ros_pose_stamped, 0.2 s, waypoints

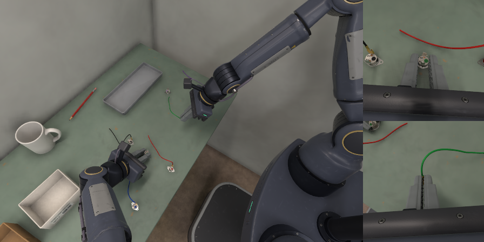R 508 -86 927, 36 33 -87, 59 -80 -5, 2. L 558 89 867, -7 -77 -63, -100 8 0, 15. Camera 359 269 1548, 21 -47 -86, -84 -53 8
right_pose: {position: {x: 0.5083, y: -0.0859, z: 0.9271}, orientation: {x: -0.921, y: -0.296, z: -0.231, w: 0.103}}
right_gripper: {position: 0.0020}
left_pose: {position: {x: 0.5579, y: 0.0890, z: 0.8670}, orientation: {x: 0.612, y: -0.664, z: 0.289, w: 0.317}}
left_gripper: {position: 0.0149}

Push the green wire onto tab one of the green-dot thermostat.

right_pose: {position: {x: 0.5152, y: -0.0494, z: 0.9260}, orientation: {x: -0.861, y: -0.364, z: -0.315, w: 0.163}}
right_gripper: {position: 0.0002}
left_pose: {position: {x: 0.5576, y: 0.0887, z: 0.8659}, orientation: {x: 0.614, y: -0.664, z: 0.288, w: 0.317}}
left_gripper: {position: 0.0000}
